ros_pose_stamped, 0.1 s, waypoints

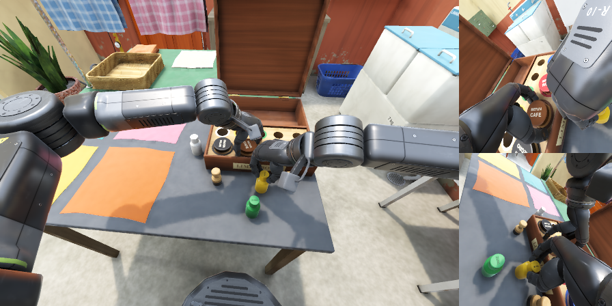R 413 -58 875, 0 0 -100, 65 76 0, 18, tips 15 28 124, 24 61 125, 6 62 125, -10 42 57, -21 41 52. L 515 -11 879, 0 0 -100, -74 68 0, 62, tips 15 -9 124, 24 -85 126, 6 -85 125, -10 -40 66, -21 -39 59. Base. Head 5 42. Camera 144 7 1282, 64 6 -77, 9 -100 -1
right_pose: {position: {x: 0.4128, y: -0.0585, z: 0.8755}, orientation: {x: 0.346, y: 0.938, z: 0.002, w: 0.000}}
right_gripper: {position: 0.0177}
right_thumb: {thumb_x: 0.0151, thumb_y: 0.0285, thumb_z: 0.1238}
right_index: {index_x: 0.0238, index_y: 0.0607, index_z: 0.1250}
right_middle: {middle_x: 0.0058, middle_y: 0.0616, middle_z: 0.1250}
right_ring: {ring_x: -0.0098, ring_y: 0.0415, ring_z: 0.0574}
right_little: {little_x: -0.0214, little_y: 0.0406, little_z: 0.0521}
left_pose: {position: {x: 0.5153, y: -0.0112, z: 0.8786}, orientation: {x: -0.402, y: 0.916, z: 0.002, w: 0.002}}
left_gripper: {position: 0.0616}
left_thumb: {thumb_x: 0.0149, thumb_y: -0.0086, thumb_z: 0.1245}
left_index: {index_x: 0.0238, index_y: -0.0852, index_z: 0.1256}
left_middle: {middle_x: 0.0062, middle_y: -0.0852, middle_z: 0.1254}
left_ring: {ring_x: -0.0099, ring_y: -0.0402, ring_z: 0.0657}
left_little: {little_x: -0.0213, little_y: -0.0388, little_z: 0.0593}
base: {forward: 0.0000, left: 0.0000, turn_left: 0.000}
head: {pan: 0.086, tilt: 0.735}

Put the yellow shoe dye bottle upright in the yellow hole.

right_pose: {position: {x: 0.4127, y: -0.0580, z: 0.8874}, orientation: {x: 0.346, y: 0.938, z: 0.002, w: 0.001}}
right_gripper: {position: 0.0034}
right_thumb: {thumb_x: 0.0161, thumb_y: 0.0401, thumb_z: 0.1205}
right_index: {index_x: 0.0229, index_y: 0.0552, index_z: 0.1232}
right_middle: {middle_x: 0.0056, middle_y: 0.0558, middle_z: 0.1229}
right_ring: {ring_x: -0.0106, ring_y: 0.0422, ring_z: 0.0560}
right_little: {little_x: -0.0213, little_y: 0.0413, little_z: 0.0507}
left_pose: {position: {x: 0.5152, y: -0.0117, z: 0.8875}, orientation: {x: -0.402, y: 0.916, z: 0.000, w: 0.003}}
left_gripper: {position: 0.0622}
left_thumb: {thumb_x: 0.0152, thumb_y: -0.0076, thumb_z: 0.1245}
left_index: {index_x: 0.0237, index_y: -0.0854, index_z: 0.1256}
left_middle: {middle_x: 0.0062, middle_y: -0.0846, middle_z: 0.1251}
left_ring: {ring_x: -0.0099, ring_y: -0.0402, ring_z: 0.0663}
left_little: {little_x: -0.0211, little_y: -0.0388, little_z: 0.0599}
base: {forward: 0.0001, left: 0.0000, turn_left: 0.000}
head: {pan: 0.097, tilt: 0.736}
